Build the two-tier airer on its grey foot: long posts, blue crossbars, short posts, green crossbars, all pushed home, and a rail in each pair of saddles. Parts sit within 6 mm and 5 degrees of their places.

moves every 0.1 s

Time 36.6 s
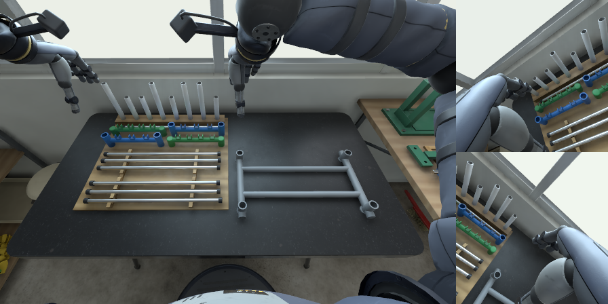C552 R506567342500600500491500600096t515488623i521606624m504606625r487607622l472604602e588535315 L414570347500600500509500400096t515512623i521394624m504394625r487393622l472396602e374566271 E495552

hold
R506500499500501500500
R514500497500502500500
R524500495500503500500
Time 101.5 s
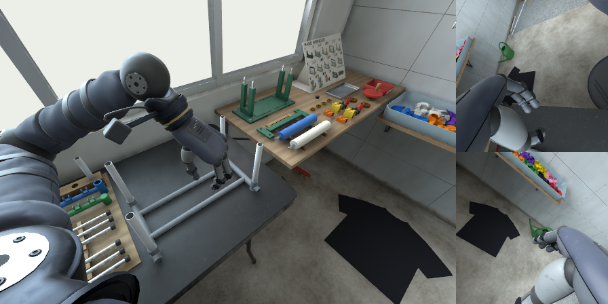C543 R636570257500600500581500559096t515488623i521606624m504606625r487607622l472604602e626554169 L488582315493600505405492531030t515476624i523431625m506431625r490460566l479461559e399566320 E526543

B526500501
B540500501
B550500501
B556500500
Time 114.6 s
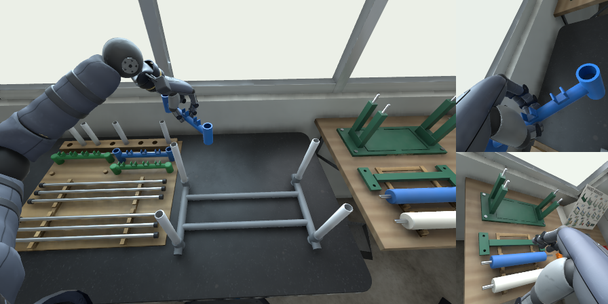C548 R618568302500600500556500583096t515488623i521606624m504606625r487607622l472604602e639552216 L472590363500600500428500430014t515467624i524438625m507438625r490458556l478458551e393571301 E506549

L557484486500512500500
L556485483500511500500e533492524
L555484481500511499500
L554484479500512499500
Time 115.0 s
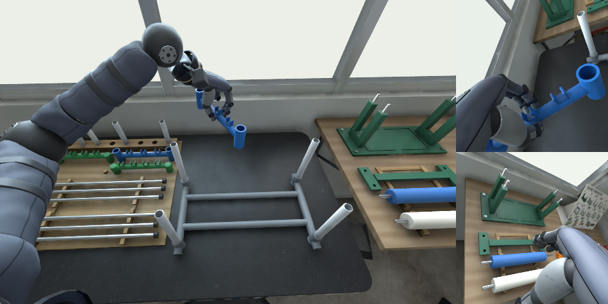C548 R618568302500600500556500583096t515488623i521606624m504606625r487607622l472604602e639552216 L496583356500600500417500444014t515467624i524438625m507438625r490458556l478458551e408568312 E506549

L554485476500512500500
L553486474500511500500t502488497i499507498m499506498r500499499
L552485473500511499500
L551485471500512499500
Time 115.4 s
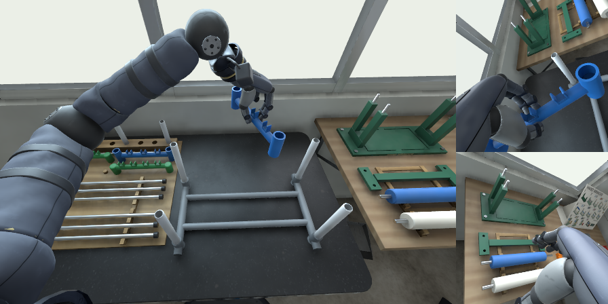C548 R618568302500600500556500583096t515488623i521606624m504606625r487607622l472604602e639552216 L520577345500600500409500460014t515468624i524438625m506438625r490457556l478458551e426565319 E506549

L551487470500512500500
L552489470500511500500
L552491470500511499500e544488503
Re500500500 L551494471501511499500
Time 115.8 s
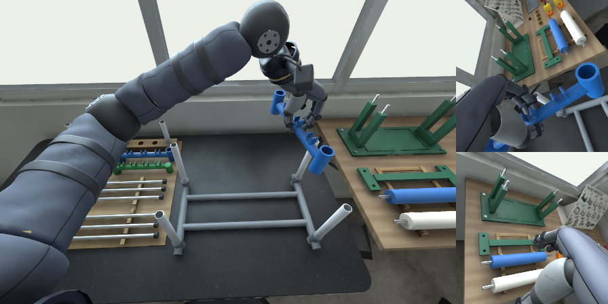C548 R618569302500600500556500583096t515488623i521606624m504606625r487607622l472604602e639553216 L543574332500600500403500476014t515468624i524438625m506438625r490457556l478458551e445561322 E506549

L549498472501511500500
L545505474500510500500e538492496
L539512478500509499500e527488496
L527519484500508499500e514489498
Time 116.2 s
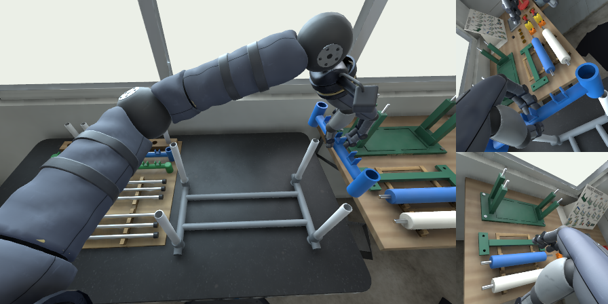C548 R618568302500600500556500583096t515488623i521606624m504606625r487607622l472604602e639552216 L560576322499600500401499489014t515468624i524438625m506438625r490457556l478458551e462556321 E506549

L514523491500506499500e505496499
L505523497500503499500e498499501
L500518500e495500501
L498512501e497502501
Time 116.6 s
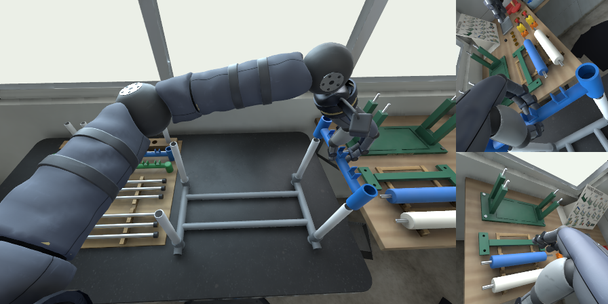C548 R618568302500600500556500583096t515488623i521606624m504606625r487607622l472604602e639553216 L564585320500600500400500495014t515468624i524438625m506438625r490457556l478458551e463555321 E506549

Le499499501
Re500500500
hold
hold
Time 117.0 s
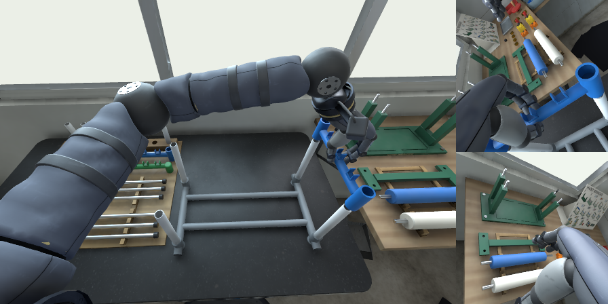C548 R618568302500600500556500583096t515488623i521606624m504606625r487607622l472604602e639552216 L564586320500600500400500495014t515468624i524438625m506438625r490457556l478458551e462554321 E506549

hold
hold
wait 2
L498501500499502500500
L498503500498503499500e496500501
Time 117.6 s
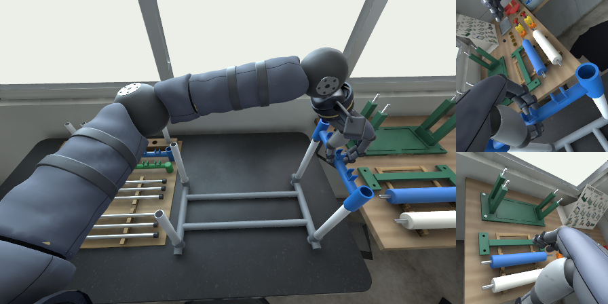C548 R618568302500600500556500583096t515488623i521606624m504606625r487607622l472604602e639552216 L564586320501600499400501497014t515468624i524438625m506438625r490457556l478458551e462554321 E506549

L499503500498502499500
L500502500t500488496m500505498e498496501
L500502500e499496500
L499502500
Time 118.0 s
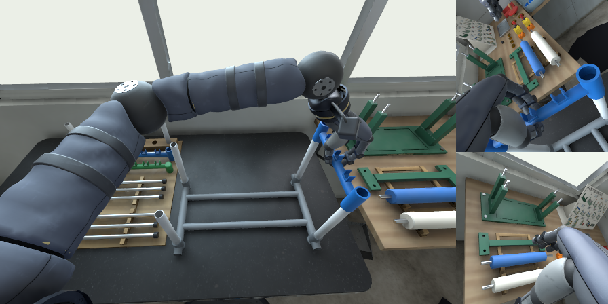C548 R618568302500600500556500583096t515488623i521606624m504606625r487607622l472604602e639552216 L564588320501600498400501498014t515468624i524439625m506438625r490457556l478458551e461553321 E506549

L500503499
L500503500
L500503500
L500503500
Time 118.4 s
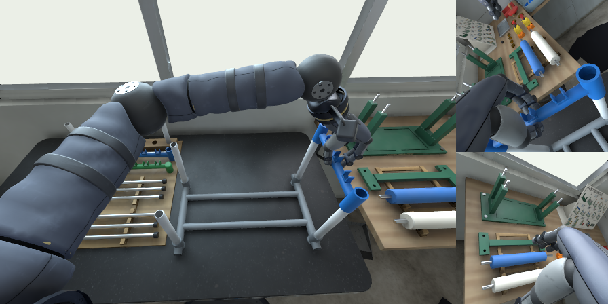C548 R618568302500600500556500583096t515488623i521606624m504606625r487607622l472604602e639552216 L564589320501600498400501498014t515468624i524439625m506438625r490457556l478458551e461554321 E506549

hold
L499503500
hold
hold
